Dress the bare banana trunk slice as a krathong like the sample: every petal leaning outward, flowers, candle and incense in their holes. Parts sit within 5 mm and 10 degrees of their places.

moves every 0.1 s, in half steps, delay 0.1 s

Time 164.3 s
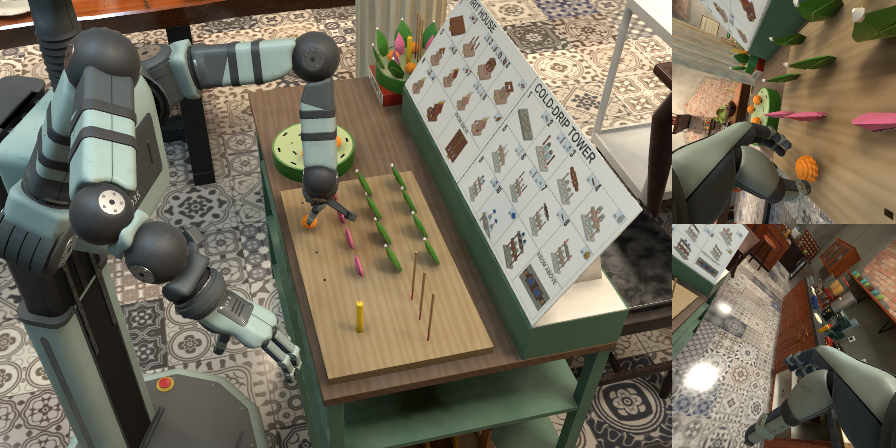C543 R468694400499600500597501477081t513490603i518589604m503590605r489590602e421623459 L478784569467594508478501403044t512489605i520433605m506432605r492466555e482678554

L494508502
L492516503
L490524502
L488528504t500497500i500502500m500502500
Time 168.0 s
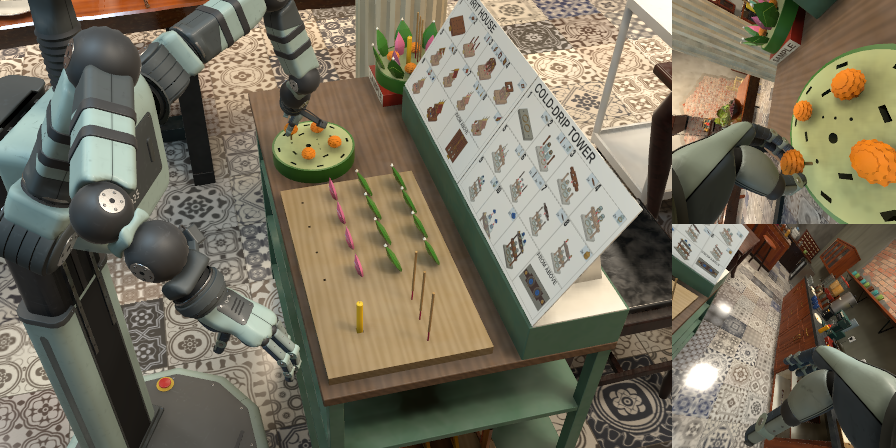C543 R468693400499600500597501477081t513490603i518589604m503590605r489590602e421623458 L462781643467594508478500403027t513481605i520441605m506441606r492466553e458669605

L499500498
hold
hold
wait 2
L498498497
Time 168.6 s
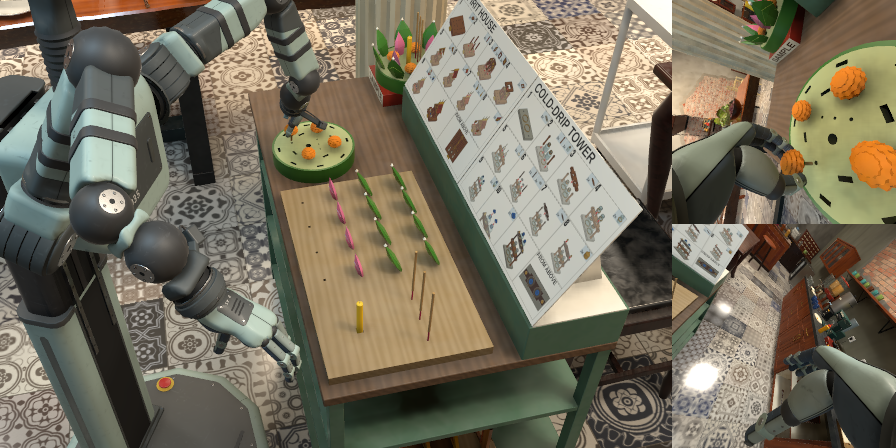C543 R468693400499600500597501477081t513490603i518589604m503590605r489590602e421623459 L462781643467594508478500403027t513481605i520441605m506441606r492466553e458670605

hold
L498498497
L498498497
hold
hold
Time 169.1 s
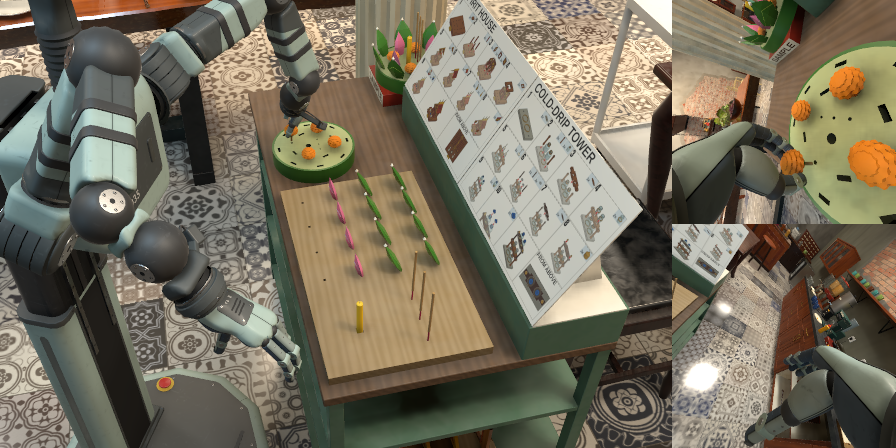C543 R468693400499600500597501477081t513490603i518589604m503590605r489590602e421623459 L462781643467594508478500403027t513481605i520441605m506441606r492466553e459670605

L498502497506500498500
L498504497510500498500
L496506498509500499500
L496506498
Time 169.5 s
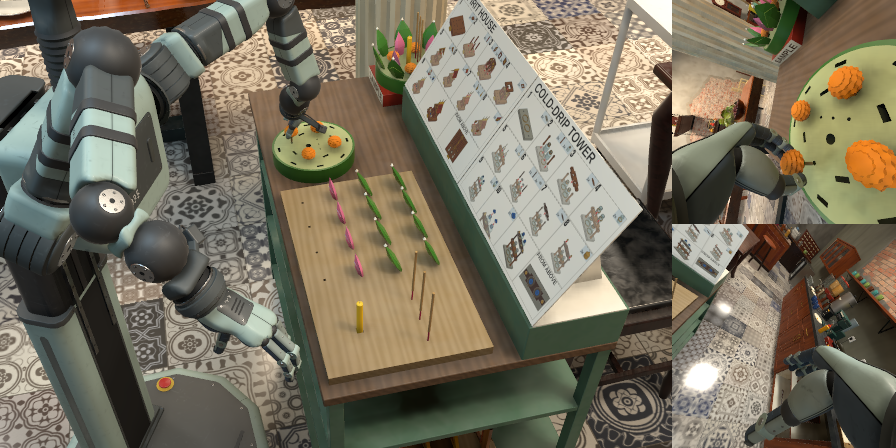C543 R468693400499600500597501477081t513490603i518589604m503590605r489590602e421623459 L462782643468594512478505403027t513481605i520441605m506441606r492466553e461673604

L497504499
L497504499
L497504499
hold
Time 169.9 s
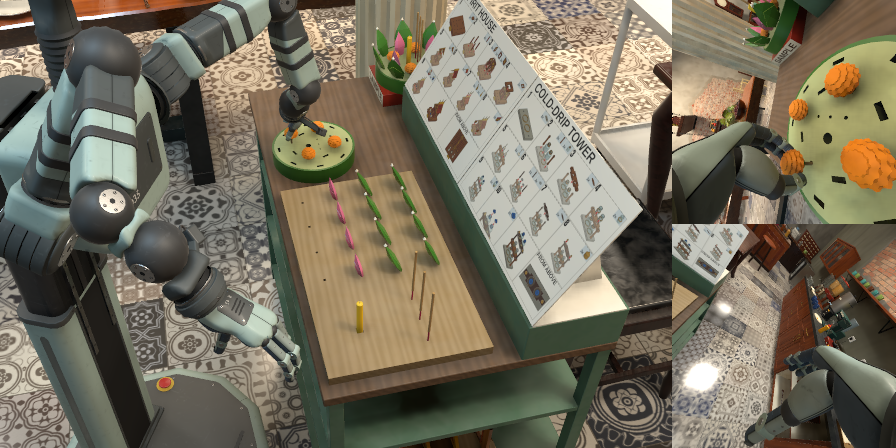C543 R468693400499600500597501477081t513490603i518589604m503590605r489590602e421623459 L462784643468594513478505403027t513481605i520441605m506441606r492466553e461674604

L499500498
hold
hold
hold
L497502499
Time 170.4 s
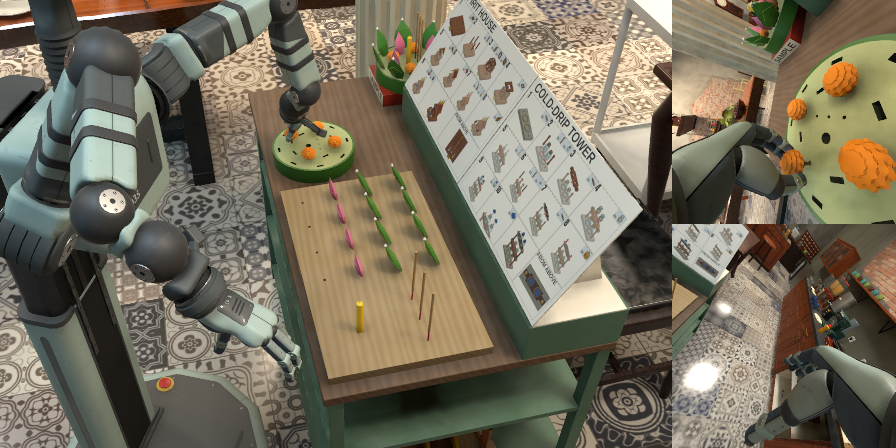C543 R468693400499600500597501477081t513490603i518589604m503590605r489590602e421623459 L462784643468594513478506403027t513481605i520441605m506441606r492466553e461675604

L497506499
L499508498
L499510498
L497508499
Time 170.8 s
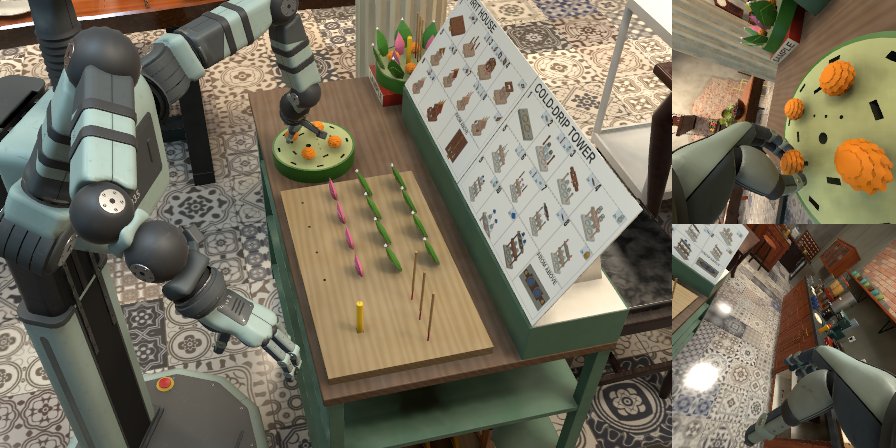C543 R468693400499600500597501477081t513490603i518589604m503590605r489590602e421623459 L462786643468594513478506403027t513481605i520441605m506441606r492466553e462676604

L497506499
L499504498
L499502498i500502500
Lt500499500i500501500m500501500
